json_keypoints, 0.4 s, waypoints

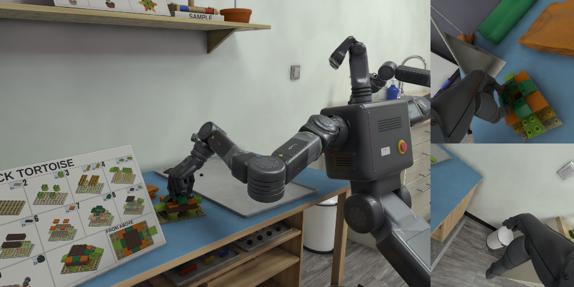R 320 -388 1003, 0 0 -100, 100 0 0, 96, tips 15 -12 123, 21 106 124, 4 106 125, -13 107 122, -28 104 102. L 307 591 815, 0 0 -100, -17 -99 0, 13, tips 14 -29 124, 15 -69 125, 6 -45 63, -10 -43 56, -22 -42 51. Base. Camera -657 1149 1254, 79 -57 -23, -58 -81 0
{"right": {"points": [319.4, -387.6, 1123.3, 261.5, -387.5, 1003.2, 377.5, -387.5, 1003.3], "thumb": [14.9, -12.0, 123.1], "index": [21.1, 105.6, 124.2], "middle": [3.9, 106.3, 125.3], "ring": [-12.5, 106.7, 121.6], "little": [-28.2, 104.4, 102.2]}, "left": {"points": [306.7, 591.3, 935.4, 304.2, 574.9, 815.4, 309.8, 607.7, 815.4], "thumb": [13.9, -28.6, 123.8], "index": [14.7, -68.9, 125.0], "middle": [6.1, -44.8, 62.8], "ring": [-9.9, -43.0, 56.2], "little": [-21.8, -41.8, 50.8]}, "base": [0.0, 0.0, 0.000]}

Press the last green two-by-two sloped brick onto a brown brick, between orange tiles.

{"right": {"points": [320.3, -387.6, 1123.0, 262.3, -387.5, 1003.0, 378.3, -387.5, 1003.0]}, "left": {"points": [307.2, 591.2, 933.9, 305.5, 581.3, 813.9, 309.0, 601.4, 813.9], "thumb": [15.9, -51.4, 115.9], "index": [19.5, -43.9, 116.0], "middle": [6.2, -44.8, 62.7], "ring": [-10.0, -43.3, 56.1], "little": [-21.4, -41.8, 50.7]}, "base": [-0.1, -0.2, 0.000]}
